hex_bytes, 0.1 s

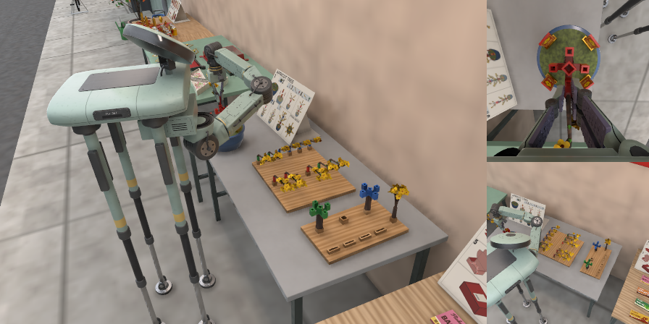R -190 803 1814, 0 100 0, -93 0 -36, 11. Base. Camera 1070, -5 56 83, 100 8 0

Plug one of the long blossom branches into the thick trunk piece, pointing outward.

7FF7FD832800800800FFF800800800
